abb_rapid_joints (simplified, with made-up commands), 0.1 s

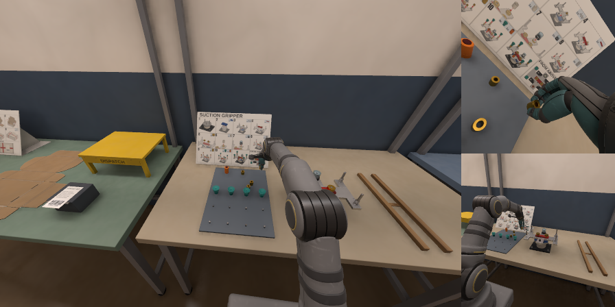R joints -11 31 -6 72 -1 40 7, 636 78 72, 0 0 -100, 100 2 0, 11, tips 13 29 104, 20 53 105, 5 51 105. Torso joints 400. Base. Camera 28 168 562, 82 9 -57, 11 -99 0
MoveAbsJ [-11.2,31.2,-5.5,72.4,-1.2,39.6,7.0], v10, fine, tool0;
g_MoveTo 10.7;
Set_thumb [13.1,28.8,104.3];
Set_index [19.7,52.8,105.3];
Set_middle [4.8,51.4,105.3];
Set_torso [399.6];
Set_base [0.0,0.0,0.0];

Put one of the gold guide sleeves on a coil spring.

MoveAbsJ [-5.9,23.4,-4.5,73.6,1.6,46.1,0.5], v400, fine, tool0;
g_MoveTo 0.0;
Set_thumb [13.5,38.5,100.6];
Set_index [19.0,48.3,104.1];
Set_middle [4.7,45.9,103.3];
Set_base [0.0,-0.1,0.0];
